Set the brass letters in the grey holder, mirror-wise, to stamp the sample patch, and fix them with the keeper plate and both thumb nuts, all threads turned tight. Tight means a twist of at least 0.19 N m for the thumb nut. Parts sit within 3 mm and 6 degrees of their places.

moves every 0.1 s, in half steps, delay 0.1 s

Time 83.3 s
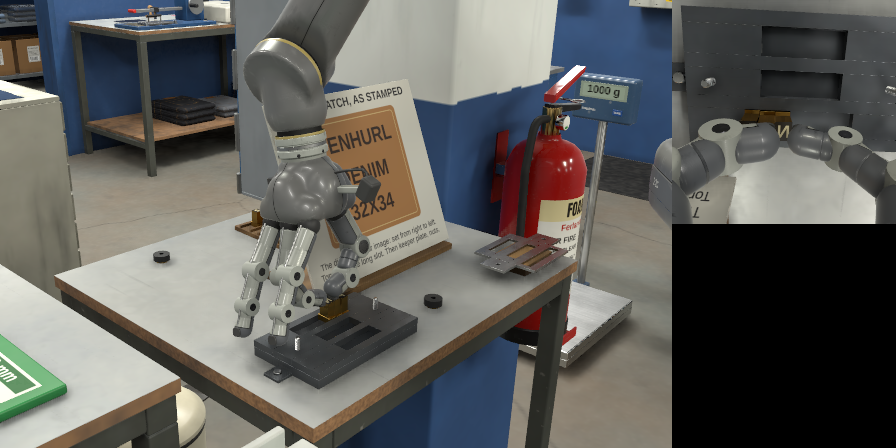C520 R497599452516598486432500427005t500485657i530607670m500513661r470607670e544453444

Ri500501499m500505500r500501499
Rt500496501
hold
hold
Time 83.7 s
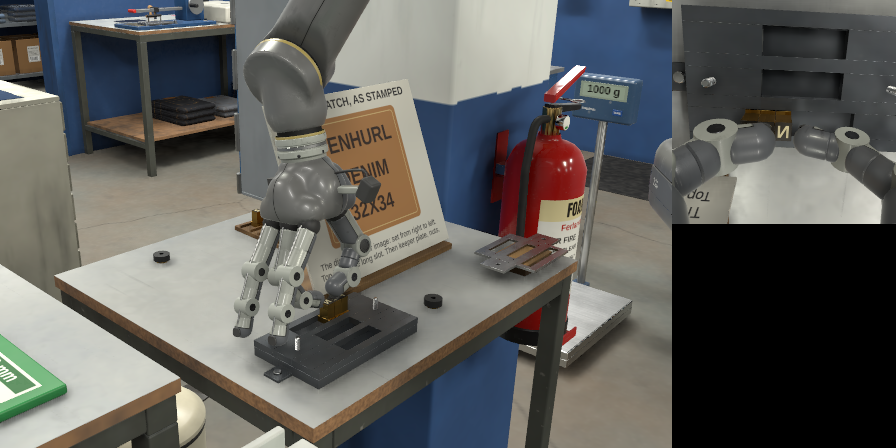C520 R497600452516598486432500427014t500481657i530608669m500518661r470608669e544453444

R500498500t500498501
R500494500t500498501
R496476498t500499501i500502499r500502499
R486460497t500501500i500508495m500499499r500509494
R458464493502500502500i500510493r500512492
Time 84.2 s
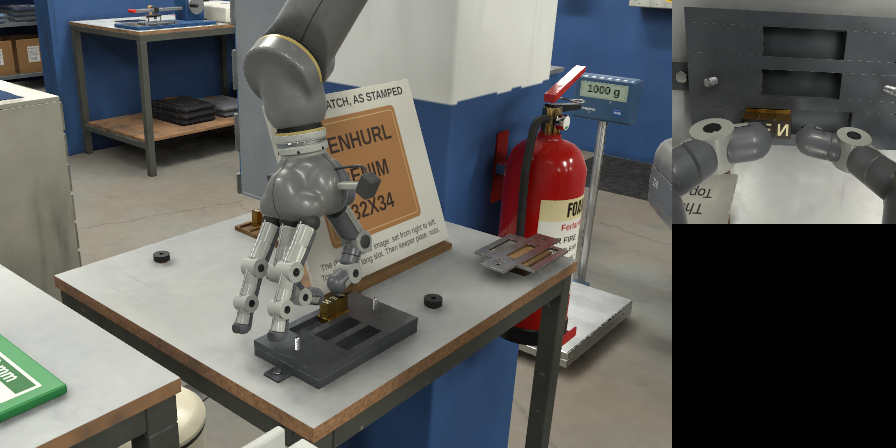C520 R497597452516598486432500427015t500479658i530608669m500518661r470609669e545452444

R430480492502500502500i500510493r500511491
R410492497502500502500t500501500i500508494r500507494
R400500506502500504500i500506495r500504496
R403504523502502504500i500504496r500503497
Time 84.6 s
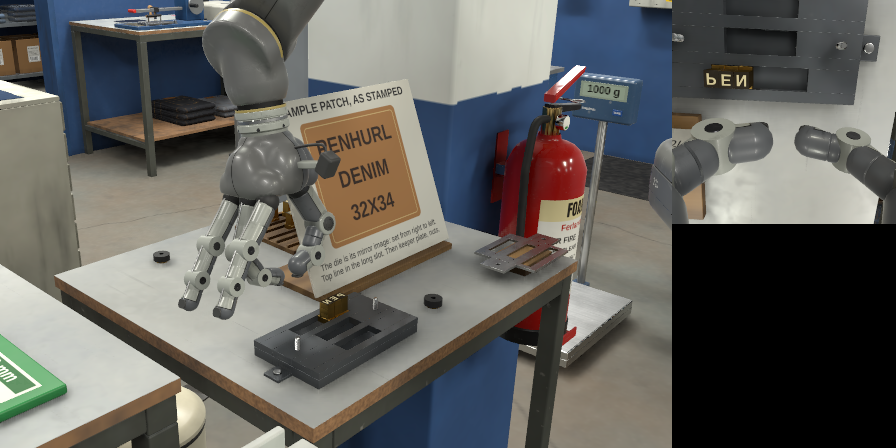C520 R480592451514598488432501427014t500480658i530621660m500517660r470622659e539458442

R409506541504502504500i500503498
R422506563
R435506578502500506500
R447506590502502506500
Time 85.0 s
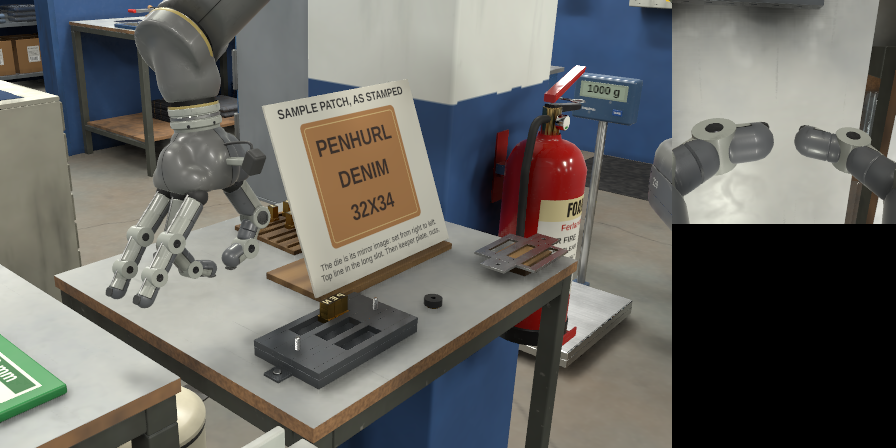C520 R461593462513599490431501428013t500481658i530625657m500517660r470624657e530471447

R457506598504502506500
R470506601504500506500
R484506603504500506500
R500504604
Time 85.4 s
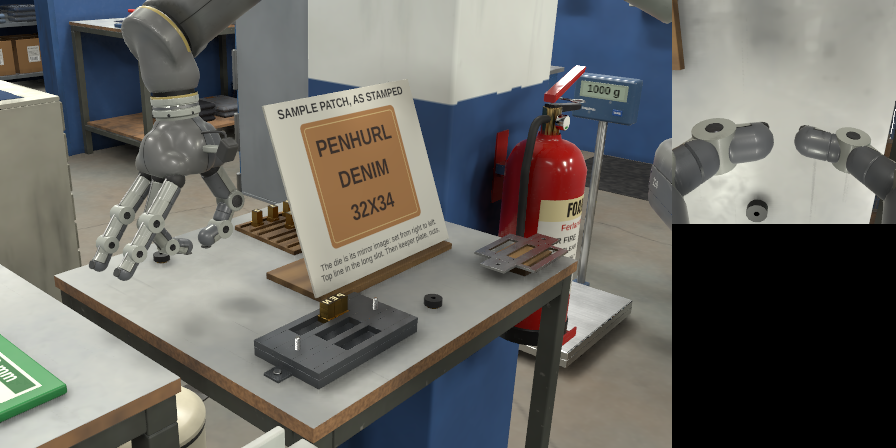C520 R453594484509599492431500428013t500481658i530625657m500517660r470624657e528481458

R512500602502502504500
R526498599504502506500
R539496597
R551494590504500504500
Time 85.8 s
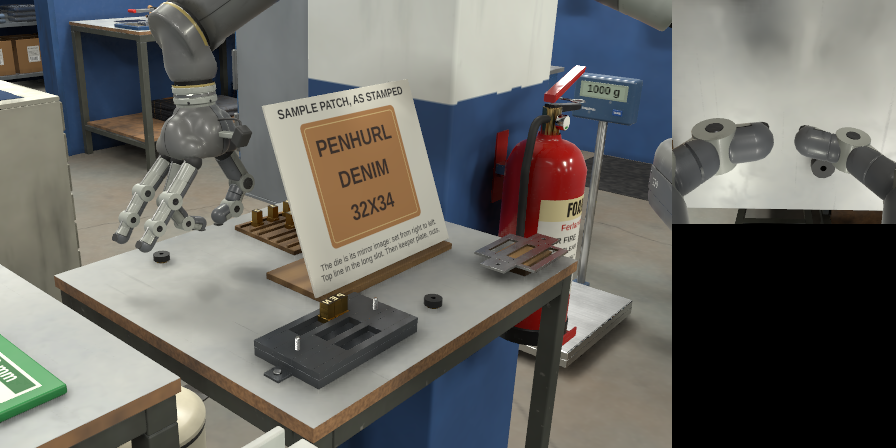C520 R457594507506600494430500429013t500481658i530625657m500517660r470624657e531484468

R557492586504502504500e529474529
R563490582504502504500
R569490578504500504500
R573492575504500504500
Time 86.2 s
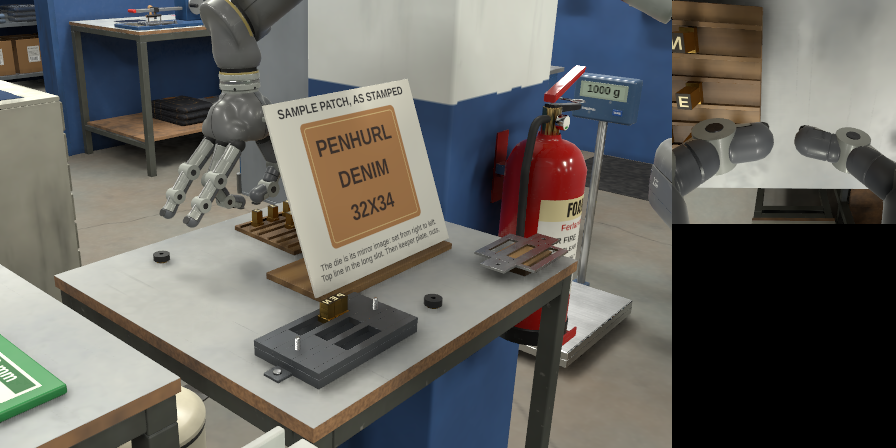C520 R470593526503600496429500429013t500481658i530625657m500517660r470624657e539477475

R575492571504502502500
R572496565504502502500
R566502558
R556514542502500502500
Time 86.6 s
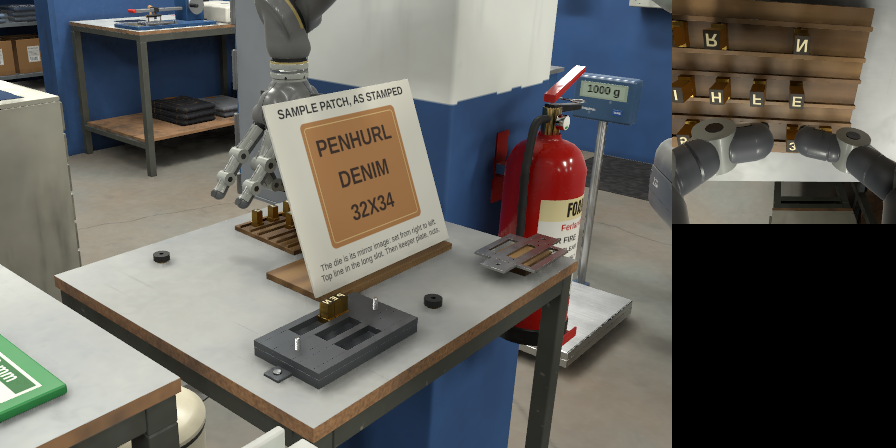C520 R486591541501600499429500430013t500481658i530625657m500517660r470624657e547472482

R541526527
R522530513
R508530504
R502518500
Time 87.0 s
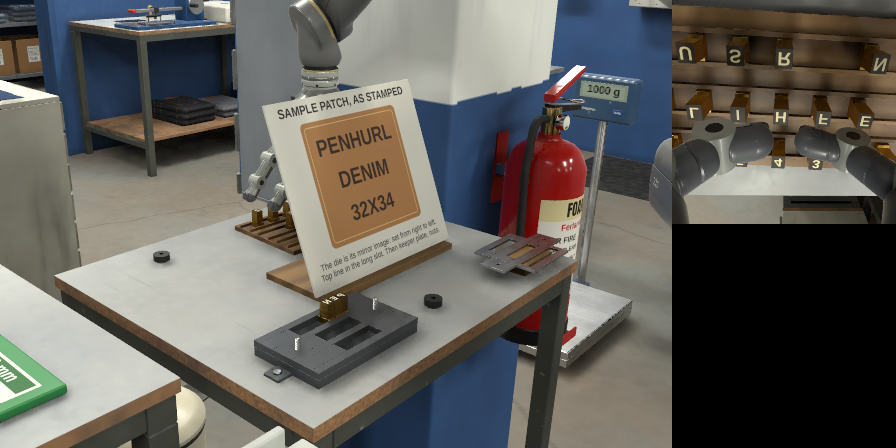C520 R494597546500600500429500430013t500481658i530625657m500517660r470624657e549474485

hold
hold
hold
R498506500500502500500
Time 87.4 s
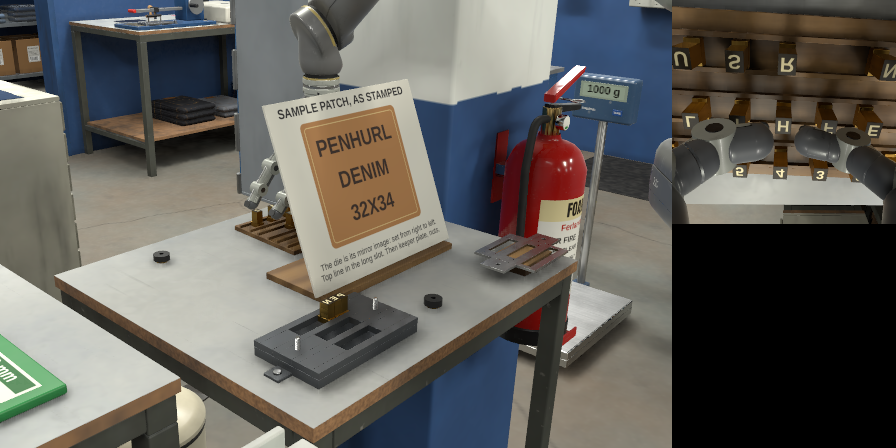C520 R494598546500600500429500430013t500481658i530625657m500517660r470624657e549474485

R498512500500504500500
R500514500
R500510500
hold
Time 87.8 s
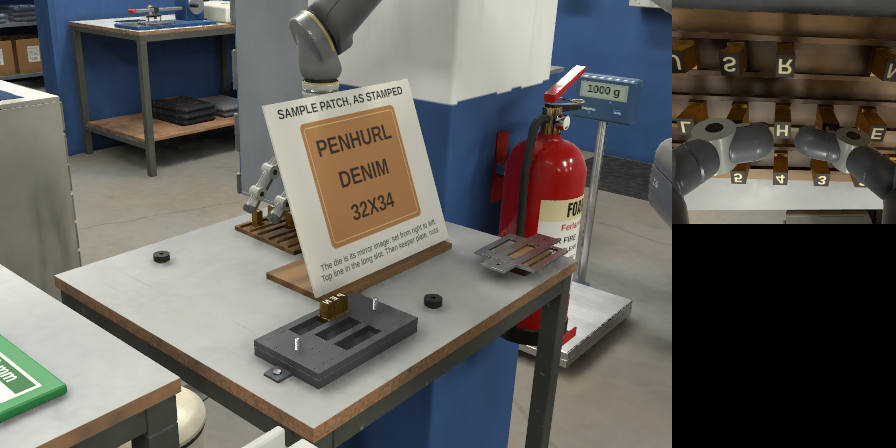C520 R494601546500600500428500431013t500481658i530625657m500517660r470624657e548476486

hold
Rt500504500m500495500
Rt500505500
Rm500495500
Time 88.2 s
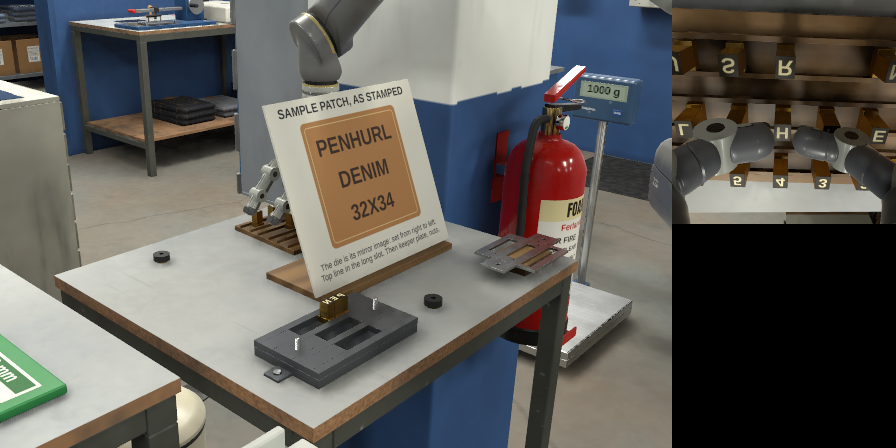C520 R494601546500600500428500431007t500483658i530625657m500514660r470624657e548476486

Rt500504500m500495500
Rt500499500m500499500
Rt500500499i500498501m500497498r500498502
Ri500497503r500497503
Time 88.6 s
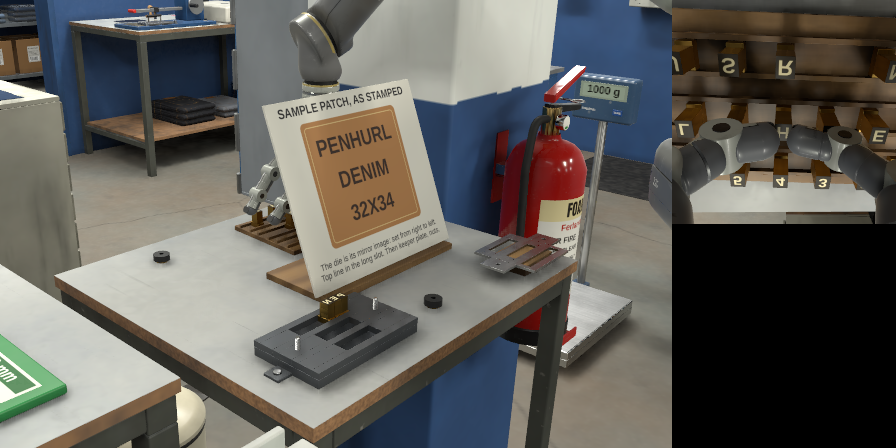C520 R494601546500600500428500431005t500484658i530624658m500512661r470624657e548476486

Rt500502499i500496503m500497498r500496503
Ri500494505r500495504
Rr500495504
Ri500495503
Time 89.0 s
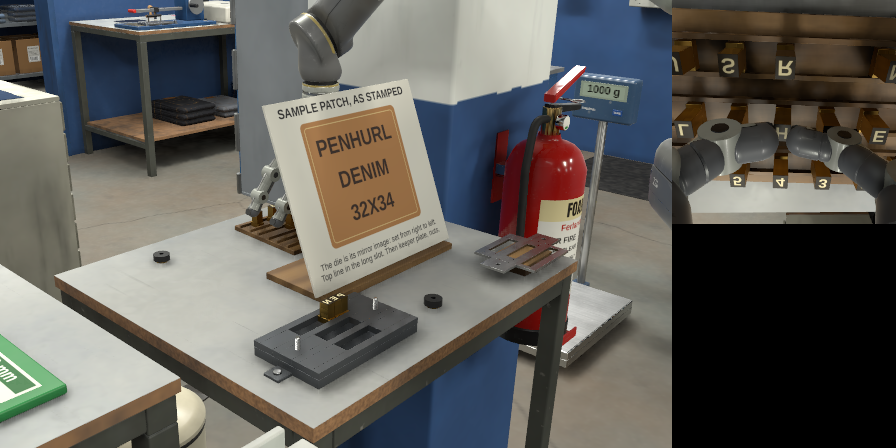C520 R494601546500600500428500431005t500484658i530618663m500512660r470618662e548476486

Ri500497502r500497503
hold
hold
R500496500
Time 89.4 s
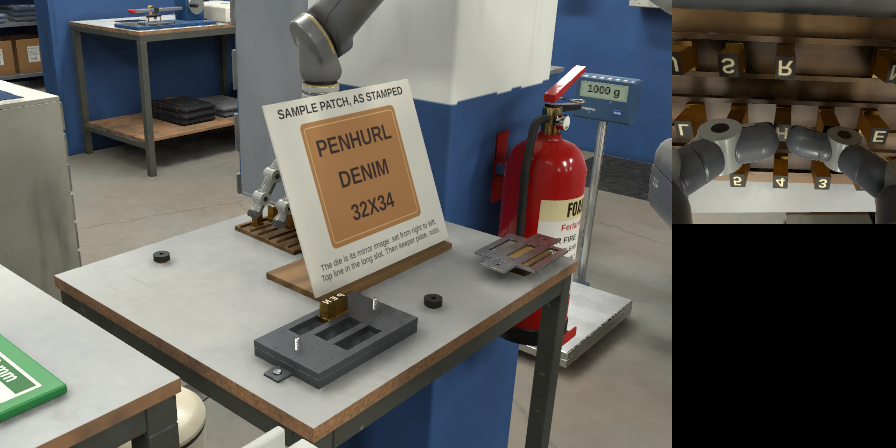C520 R494601546500600500428500431005t500484658i530615665m500512660r470616664e548476486

R500492500
R500486500
R500480500
R500470500
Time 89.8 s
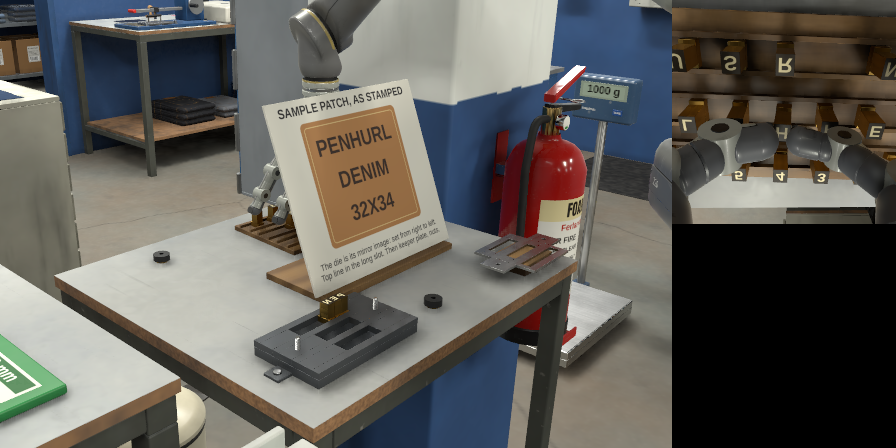C520 R494598546500600500428500431005t500484658i530615665m500512660r470615665e549474485

R500462500
R494460504
R490462508
R492478506
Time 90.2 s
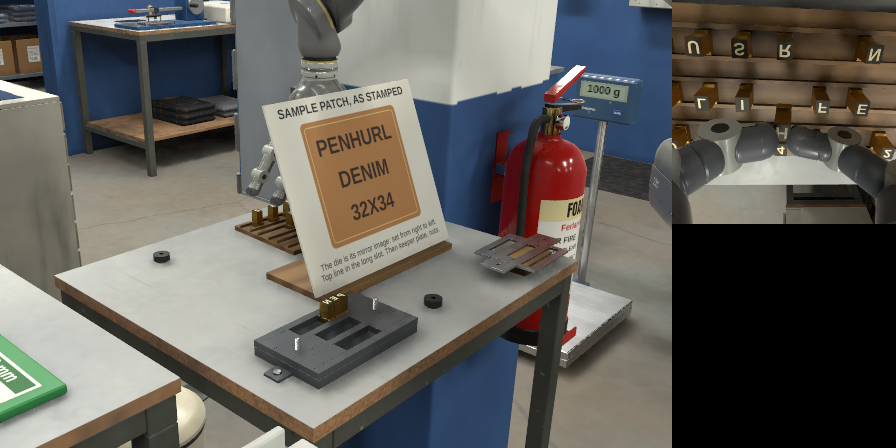C520 R493590547500600500428500431005t500484658i530615665m500512660r470615665e550471484

hold
R500500500
hold
R500498498t500503498i500499501r500499501
R488486494i500497502m500496498r500498502
